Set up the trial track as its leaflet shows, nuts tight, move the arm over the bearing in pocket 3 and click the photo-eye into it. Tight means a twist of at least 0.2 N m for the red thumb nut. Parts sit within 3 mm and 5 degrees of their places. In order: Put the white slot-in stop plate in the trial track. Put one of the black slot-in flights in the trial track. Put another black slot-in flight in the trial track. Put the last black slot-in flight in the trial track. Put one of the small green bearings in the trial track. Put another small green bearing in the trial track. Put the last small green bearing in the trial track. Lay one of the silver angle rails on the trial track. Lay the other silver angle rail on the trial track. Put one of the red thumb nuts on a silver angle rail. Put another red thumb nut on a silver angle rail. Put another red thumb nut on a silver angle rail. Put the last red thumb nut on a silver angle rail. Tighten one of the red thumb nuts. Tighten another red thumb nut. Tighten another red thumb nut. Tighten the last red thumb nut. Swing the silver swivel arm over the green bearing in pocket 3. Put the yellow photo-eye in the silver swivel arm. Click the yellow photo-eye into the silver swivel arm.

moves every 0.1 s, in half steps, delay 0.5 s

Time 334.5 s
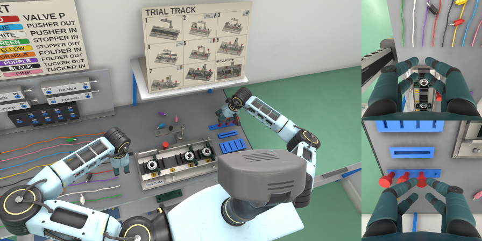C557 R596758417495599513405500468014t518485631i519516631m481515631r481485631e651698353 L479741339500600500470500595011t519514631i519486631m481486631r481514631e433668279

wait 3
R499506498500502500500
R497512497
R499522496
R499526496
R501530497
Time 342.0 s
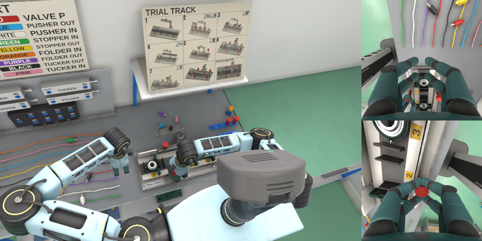C557 R535761341493600495554500416000t519496629i519505630m481505629r481495629e614709360 L478741339500600500470500595011t519514631i519486631m481486631r481514631e434668279

Rt500523485i500464472m500466474r500534474
Rt500520487i500468475m500469477r500531477
Rt500509495i500482489m500484490r500517490
Rt499495500i500502498m500503499r500497499
Rt499490502i500510501m500510502r500490502
Rm500509502
Rt500493502i500509502m500509502r500491502
Ri500507501m500507502r500496501
Rt500499500i500502500m500504501
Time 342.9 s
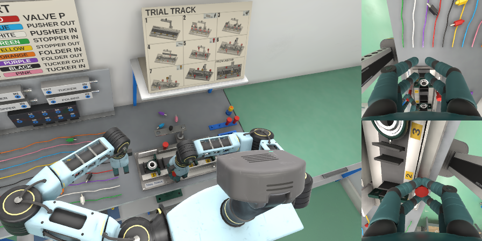C557 R535762341493600495554500416000t519493629i519507630m481507629r481493629e614709360 L478741339500600500470500595011t519514631i519486631m481486631r481514631e434668279

Rm500501500
Ri500499500m500499500
Ri500499500
hold
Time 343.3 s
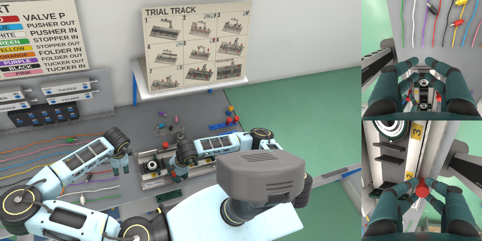C557 R536762341493600495554500416016t519485631i519516631m481516631r481485631e614709360 L478741339500600500470500595011t519514631i519486631m481486631r481514631e434668279

hold
R502478499r500501500
R504454501
R512426511500508500500
R525412525500518500500
R551428553501536497500
R574458577501552497500
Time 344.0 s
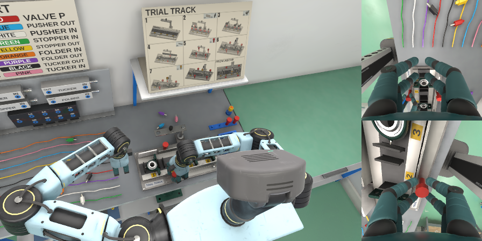C557 R535761341493600495554500416015t518485631i519516631m481515631r481484632e614709360 L478741339500600500470500595011t519514631i519486631m481486631r481514631e434668279

R593486596501566497500
R601504606501572497500
R603512607503574497500
R603516607503574497500
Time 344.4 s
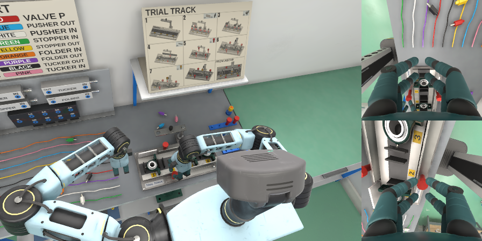C557 R537750344492600496550500413015t518485631i519515631m481515631r481485631e617705362 L478741339500600500470500595011t519514631i519486631m481486631r481514631e434668279

R603518607503574497500
R603518607504574499500
R604518609504576501500
R601516608504574501500
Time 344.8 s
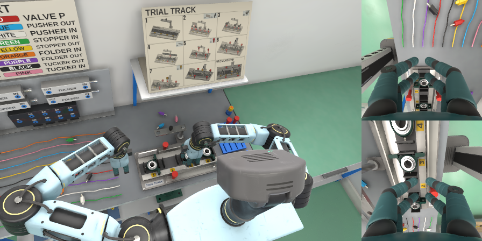C557 R553748361492600499512500401015t518485631i519515631m481515631r481485631e633702360 L478741339500600500470500595011t519514631i519486631m481486631r481514631e433668279

R601518608504574501500
R601516608505574503500
R601516608505574503500
R603516607506574504500
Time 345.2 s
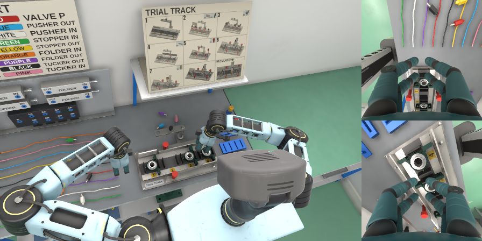C557 R567751377493600503476501403015t518485631i519515631m481515631r481485631e646699356 L478741339500600500470500595011t519514631i519486631m481486631r481514631e433668279

R601516606506574504500
R597516602506572506500
R585514590504562505500
R568512572504550505500
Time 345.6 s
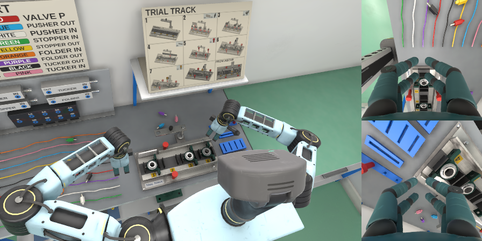C557 R585754397494600507435502424015t518485631i519515631m481515631r481485631e653696352 L479741339500600500470500595011t519514631i519486631m481486631r481514631e433668279

R544508544503532503500
hold
R506500506
R502498499502502499500
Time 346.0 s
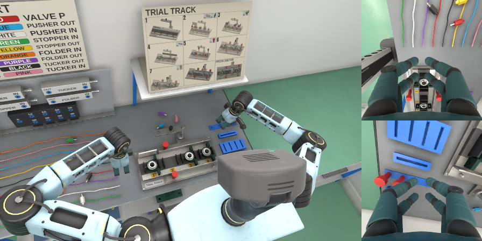C557 R600757414495599511410500456015t518485631i519515631m481515631r481485631e655695351 L479741339500600500470500595011t519514631i519486631m481486631r481514631e433668279

hold
hold
R499506498
R502512499501500497500
